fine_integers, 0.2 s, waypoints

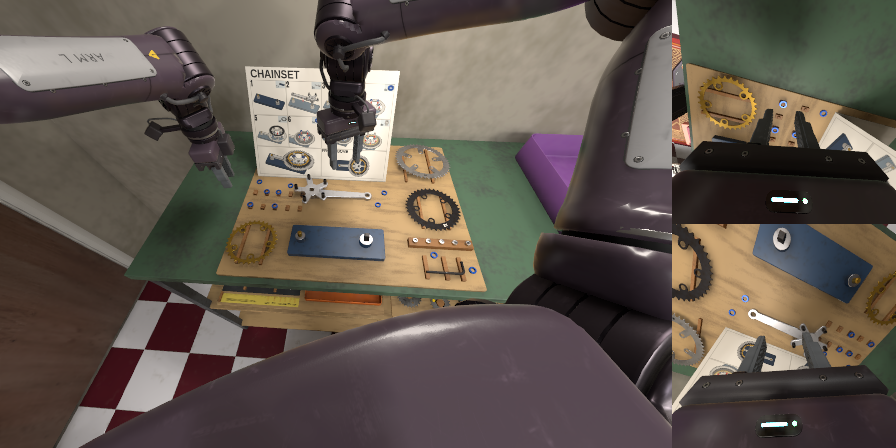R 521 -185 1034, -1 0 -100, -11 99 0, 50. L 614 98 980, -1 0 -100, 98 -21 -1, 30. Base. Camera 125 -24 1387, 53 -19 -83, -33 -94 0
52053,-18532,103351,1796,-31291,43,5027,61374,9841,97965,-24443,-19681,150,3023,0,0,0

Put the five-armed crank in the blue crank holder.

54109,-17701,100159,8536,-30186,-63,5027,62285,10946,94065,-26077,-17480,-25,3023,3,4,0
